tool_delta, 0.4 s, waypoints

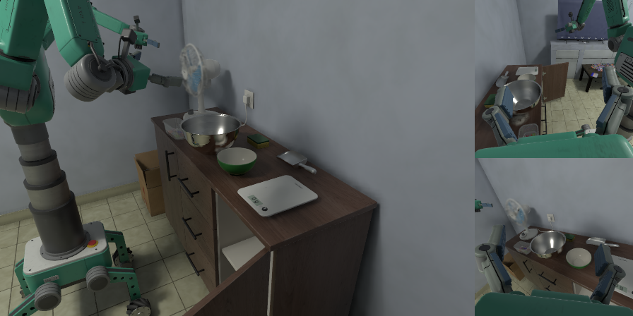R -199 145 813, 42 7 90, 82 40 -41, 116. L -414 145 1431, 40 7 -91, -88 -24 -40, 116. Base. Camera 1333, 0 44 90, 100 0 0

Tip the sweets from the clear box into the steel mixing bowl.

R403543507500500500500 L397475508500500500500
